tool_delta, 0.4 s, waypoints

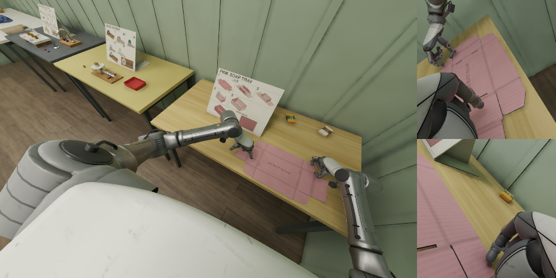R 574 716 312, 0 99 17, -3 -17 98, 18, tips 16 27 122, 18 75 124, 7 47 80, -11 43 72. L 180 673 385, -2 100 1, -92 -3 39, 73, tips 9 10 133, 16 -110 135, 7 -47 81, -11 -43 72. Base. Camera 1522, 0 81 58, 100 0 0

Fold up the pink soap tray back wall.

R557511504500500500501t500499501i500500500m500500500r500500500 L501501500500500500499t500500500i500498500m500500500r500500500 B500500500
